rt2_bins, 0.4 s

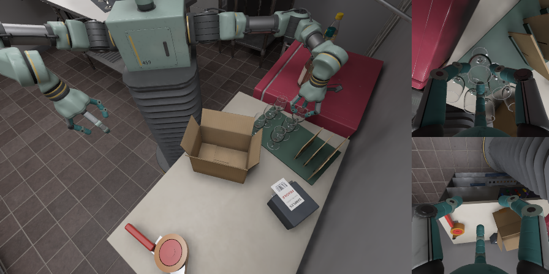R 390 -183 260, 2 21 -98, -35 92 19, 75, tips 0 -45 146, 40 23 146, -39 23 146. L 287 597 130, 0 0 -100, 90 43 0, 40, tips 0 27 146, 25 -14 146, -24 -14 146. Base. Camera 800 198 754, -55 -2 -83, 5 100 -6

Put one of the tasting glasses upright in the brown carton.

0 128 128 128 128 128 128 120 128 128 128 128 128 128 128 128 128 128 128 187 128 128 128 210 128 128 128 128 128 128 128 128 128 128 128 128
